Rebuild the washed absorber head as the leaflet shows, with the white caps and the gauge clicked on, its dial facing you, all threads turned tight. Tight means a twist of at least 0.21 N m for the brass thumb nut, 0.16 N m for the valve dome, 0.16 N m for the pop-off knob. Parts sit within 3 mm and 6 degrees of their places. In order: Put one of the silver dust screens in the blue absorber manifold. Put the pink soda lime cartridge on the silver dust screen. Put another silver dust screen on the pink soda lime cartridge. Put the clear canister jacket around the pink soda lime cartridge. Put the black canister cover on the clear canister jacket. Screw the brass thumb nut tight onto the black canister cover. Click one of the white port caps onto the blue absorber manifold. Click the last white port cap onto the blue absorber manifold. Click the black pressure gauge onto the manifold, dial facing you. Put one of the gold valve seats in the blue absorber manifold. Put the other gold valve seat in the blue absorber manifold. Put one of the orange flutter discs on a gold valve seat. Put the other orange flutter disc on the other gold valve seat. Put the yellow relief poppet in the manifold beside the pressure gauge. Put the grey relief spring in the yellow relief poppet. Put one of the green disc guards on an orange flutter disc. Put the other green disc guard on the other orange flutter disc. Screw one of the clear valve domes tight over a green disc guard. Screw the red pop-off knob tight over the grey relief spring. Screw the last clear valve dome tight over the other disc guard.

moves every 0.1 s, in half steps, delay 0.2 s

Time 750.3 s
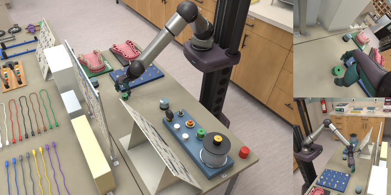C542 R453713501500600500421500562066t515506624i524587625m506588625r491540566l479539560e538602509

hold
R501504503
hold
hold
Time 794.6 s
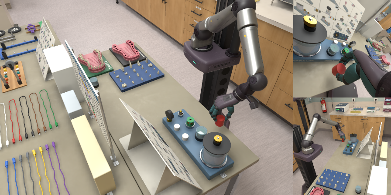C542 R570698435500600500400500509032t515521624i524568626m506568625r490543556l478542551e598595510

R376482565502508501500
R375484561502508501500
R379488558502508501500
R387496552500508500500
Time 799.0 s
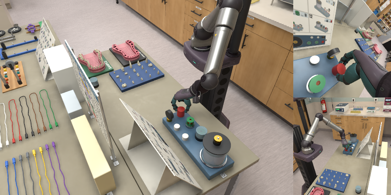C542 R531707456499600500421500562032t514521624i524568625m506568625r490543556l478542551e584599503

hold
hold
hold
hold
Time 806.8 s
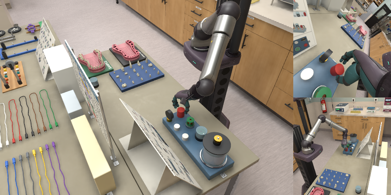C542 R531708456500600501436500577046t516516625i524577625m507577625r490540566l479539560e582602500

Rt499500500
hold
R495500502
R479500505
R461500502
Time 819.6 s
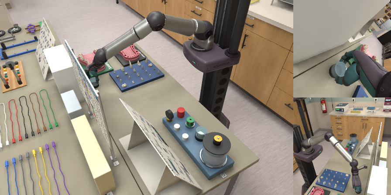C542 R401716535500600500417500556047t515514624i524576625m506576625r490540566l479539559e503621531

R502476501r500500497l501500497
R501472503t502522496i499488498m499489497r500500497
R501472503l500500498
R501480503r500500497l500500498
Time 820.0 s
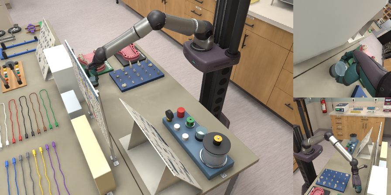C542 R401713535500600500417500556045t515515624i524575625m506575625r490540562l479539556e503619531

hold
Rt502523496m500490498r500501497l500501498
hold
hold
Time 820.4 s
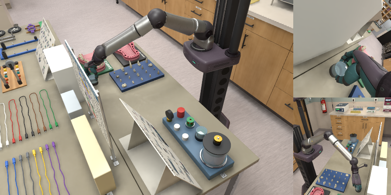C542 R401711535500600500417500556045t515515624i524575625m506575625r490540559l479540553e504618531

R504474500500498500500r500501498l500501498
R512450498500494500500e514464514
R529420492500488500500
R555408485500484500500r499502499l500501500
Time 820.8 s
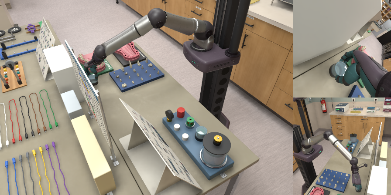C542 R401708535500600500417500555045t515515624i524575625m506575625r490542556l478541551e505616532

R586416473500482500500
R613438463500480500500
R630464459500478500500
R640482456500476500500
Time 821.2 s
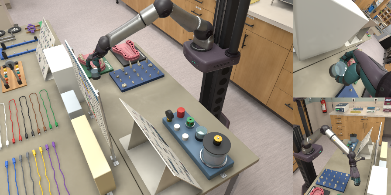C542 R415694530500600500411500546045t515515624i524575625m506575625r490543556l478542551e516601533

R642492455501476498500
R644494456501476498500
R642494455501476498500
R642494455500476500500
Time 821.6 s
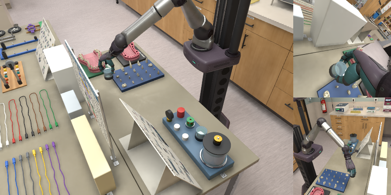C542 R435693524500600500406499535045t515515624i524575625m506575625r490543556l478542551e532589530

R642496455498474499500
R642496455498474499500
R643496453499474497500
R642496450501474498500
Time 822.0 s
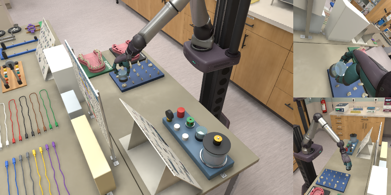C542 R458692516499600500402499521045t515515624i524575625m506575625r490543556l478542551e549581530

R639496443501474498500
R631494433500474500500e579478523
R623494422500474500500e567482520
R615494410500474500500e556488516
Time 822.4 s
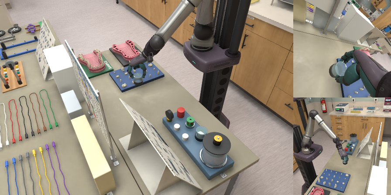C542 R482691505500600500400499505045t515515624i524575625m506575625r490543556l478542551e564576532

R608496401501474498500e547496506
R603496392499474497500e539500500
R598494388499474497500e533504493
R596494387498474499500e529506488
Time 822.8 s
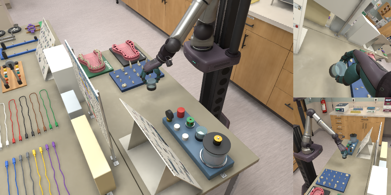C542 R498691491500600500400500492045t515515624i524575625m506575625r490543556l478542551e573575534

R594494386500474500500
R594494386500476500500t501522496
R595494385500476500500
R597494385498476499500
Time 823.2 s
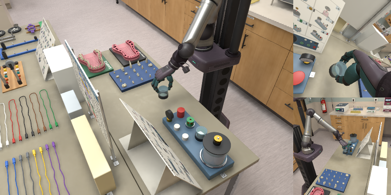C542 R513690472500600500402500478045t515515624i524575625m506575625r490543556l478542551e578576532

R596496387498476499500
R594496386498478499500
R590500391500480500500
R585506398500482500500
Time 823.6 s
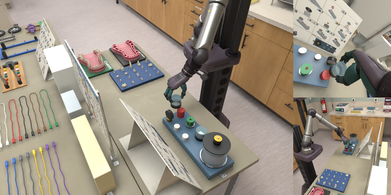C542 R528689453500600500406500466045t514515624i524575625m506575625r490543556l478542551e581579526

R567518421500484500500
R546528447
R523524475498494499500
R510514491
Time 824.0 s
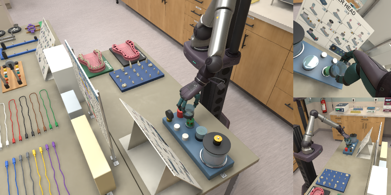C542 R541693438500600501410500457045t514515624i524575625m506575625r490543556l478542551e584584519

R503504499
hold
hold
hold
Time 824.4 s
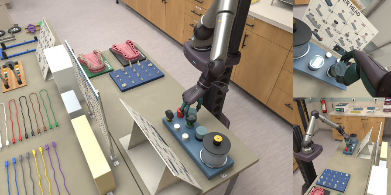C542 R541694437500600500410500456045t514515624i524575625m506575625r490543556l478542551e585585518

R499500504
R499502504
R499508504
R499514502
R501522503
R501526503
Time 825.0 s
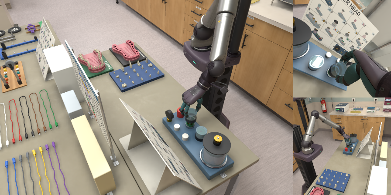C542 R541695438500600500410500456045t514515624i524575625m506575625r490543556l478542551e585586517

R501526503
R499526502
R499524502
R499520502
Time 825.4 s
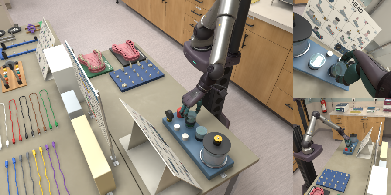C542 R541700438500600500410500456045t514515624i524575625m506575625r490543556l478542551e586588515

R501514503
R501510503
R501508503
R501508503
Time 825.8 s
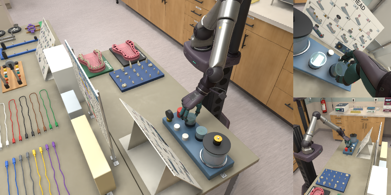C542 R541703438500600500410500456045t514515624i524575625m506575625r490543556l478542551e587590513

R501508503
R501506503
R499506502
R499506502
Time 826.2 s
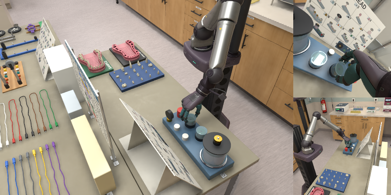C542 R541704438500600500410500456045t514515624i524575625m506575625r490543556l478542551e587590512

hold
hold
hold
R500500504500528500500
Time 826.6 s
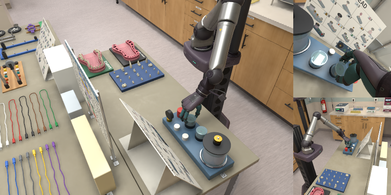C542 R541705438500600500410500456045t514515624i524575625m506575625r490543556l478542551e587591511

R500500504500558500500
R500500504500582500500
R500500504500586500500
R503500503500564500500
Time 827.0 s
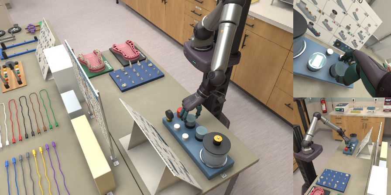C542 R541705438500600500402500479045t514515624i524575625m506575625r490543556l478542551e590594509

hold
hold
R501498503i498488499m501489497
hold
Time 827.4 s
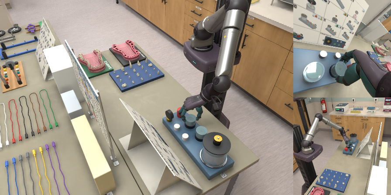C542 R541705438500600500400500507045t514515624i524575625m506575625r490543556l478542551e591598505

hold
Rt501512499i499494499m499495499
R501498503t500501500i500500499m499500500
R502496501t500498500i500502500m500502500
R502494501t500496500i500504500m500504500
R493494491t500494500i500507500m500508500r500499502l500499501
R483494478t500496500i500506500r501496504l501498505
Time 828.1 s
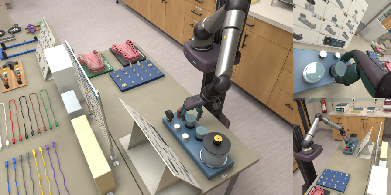C542 R541704438500600500400500506052t514512624i524579626m507579626r490543556l478542551e591598505

R470496460t501499500m500504500r500499505l500499503
R470498450i500501500r500499503l501499505
R499498459t501501500m500499500r500501504l501499504
R536500480
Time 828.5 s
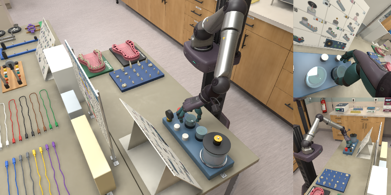C542 R537704431500600500400500507060t515509624i524584626m507584626r490541561l478540556e589601502

R556498505500500500500t500501500r500500503
R556498528r500500502l500500501
R531498557
R509498581r500499501
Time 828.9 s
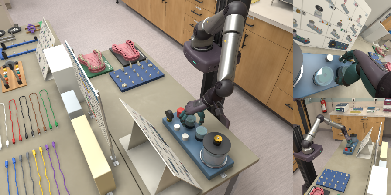C542 R544704431500600500400500507059t515510624i524584626m507584626r490541564l479539559e591602502

R502500593m498494499r500499501
R503500585m498490499
R483500554i499494500e490476520
R455500521i499494500m500499500
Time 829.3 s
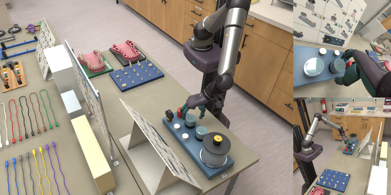C542 R545704443500600500400500507060t515510624i525588626m506583625r490540566l478539559e594595509

R441500492m500501500
R449500471i499500500m500502500
R481500450i500501500
R506498431
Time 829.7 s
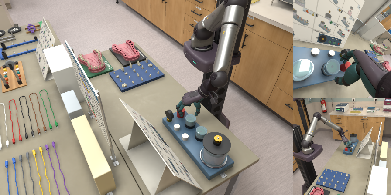C542 R537704443500600500400500507059t513508624i523582626m506583625r490540566l478539559e590595508

R504498420
R491498424t508507501
R507498449t507509500
R537498478t503506500
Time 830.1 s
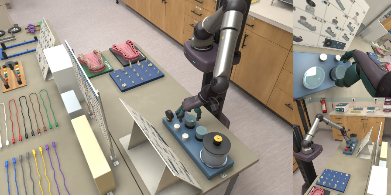C542 R538704433500600501400500506061t514507624i524583626m506583625r490540566l478539559e588601502

R558498506t499500500
R556498528
R531498557
R509498581
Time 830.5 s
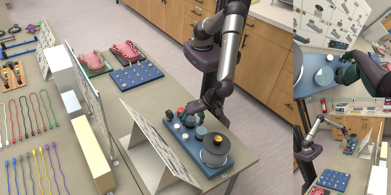C542 R544704431500600500400500507057t516511624i524583626m506584625r490540566l478539559e591601502

R502500593m498493500
R503500585m498491500
R483500555i499494500
R455500521i499493500m500499500
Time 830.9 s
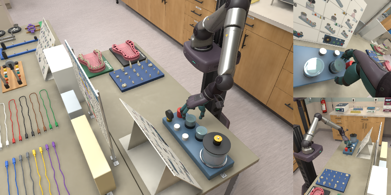C542 R545704443500600500400500506060t515511624i525588625m506583625r490540566l478539559e593595509

R441500492i499498500m501501500
R449500471
R481500450i500501500
R507498432
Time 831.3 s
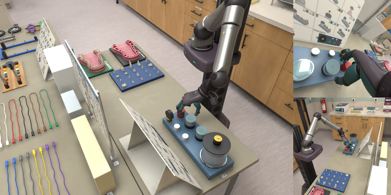C542 R537705443500600500400500507059t513508624i523582625m507583625r490540566l478539559e590595508

R504498420
R491498424t508507501
R505500448t506509501
R537498478t503506500
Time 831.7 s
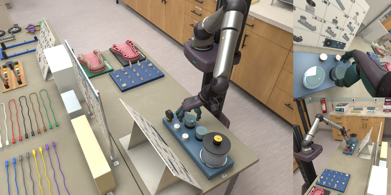C542 R538705433500600501400500506061t514507624i523583625m507583625r490540566l478539559e588601502

R558498506t500501500
R557498529t498498500
R531498557
R510498579
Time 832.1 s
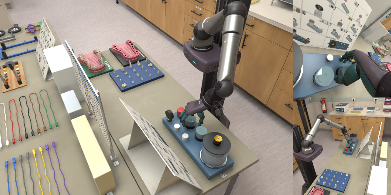C542 R544705431500600500400500506058t516511625i524583625m508587626r490540566l478539559e591602502

R502500593m498494499
R502500587m498491499
R483500555i499494500
R455500521i499494500m500499500
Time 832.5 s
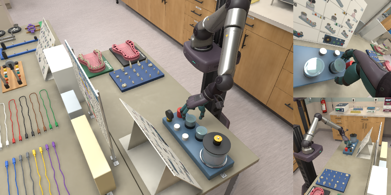C542 R545705444500600500400500506059t515510625i524586625m506583625r490540566l478539559e593595508

R441500492i500498500m500501500
R449500471i500501500
R481498450i500501500
R506498431
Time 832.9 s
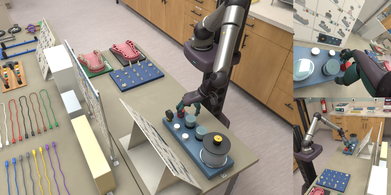C542 R538705444500600500400500507058t515510625i524582625m506583625r490540566l478539559e590595508

R504498420t505504500
R491498424t508507500
R507498449t507509500
R537498478t505507500
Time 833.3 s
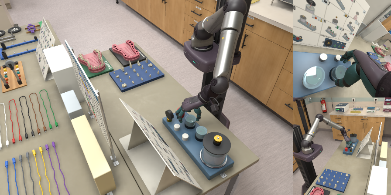C542 R538705433500600501400500506061t514507624i524583625m506583625r490540566l478539559e588601502

R560498506t500501500
R556498526t498498500
R532498556
R510498579
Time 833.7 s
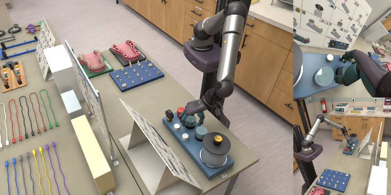C542 R544705431500600500400500506059t516511624i524583625m507587625r490540566l478539559e591602502

R504500594
R502500587m498491499
R483500555i499493500m499495500
R455500521i499493500m500499500
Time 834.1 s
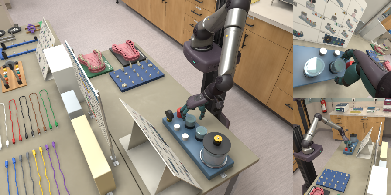C542 R545705444500600500400500506059t516510624i524586625m506583625r490540566l478539559e594595508

R441500492i500498500m501501500
R450500474i500501500
R489498461m500501500
R526498456
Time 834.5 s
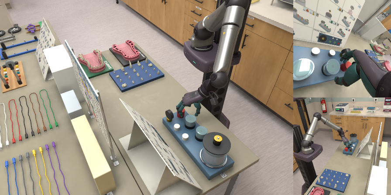C542 R538705444500600500400500507058t515510624i524582625m507583625r490540566l478539559e591595507

R534498462
Rt505504501
hold
R504498501t500501500
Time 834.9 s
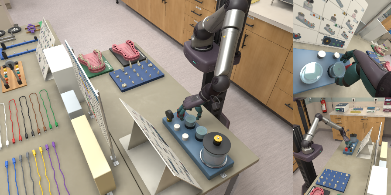C542 R541705438500600500400500507058t515510624i524583625m506583625r490540566l478539559e591598505

Rt499500500
hold
R495498496t500499500
R486498486
R476500469
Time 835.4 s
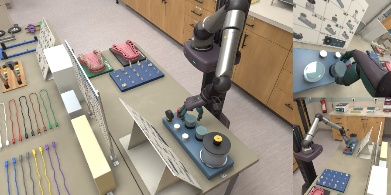C542 R541705437500600500400500507058t515511624i524583625m506583625r490540566l478539559e591598505

R467500453
R482498452
R517498468t500501500
R548498493e513504501
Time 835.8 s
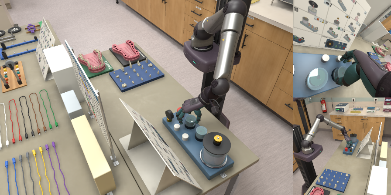C542 R537705430500600501400500507059t515510624i524583625m506583625r490540566l478539559e588602501

R561500515
R543498543
R520498570
R504498589
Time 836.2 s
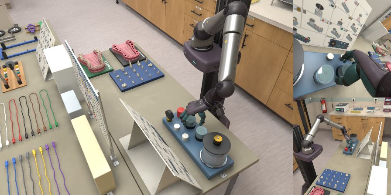C542 R545705432500600500400500506061t515510624i524583625m508589625r490540566l478539559e591601502

R505500592m498491500
R494500571i499495500m499492500
R468500539i499493500m500498500
R446500507i499495500m500501500
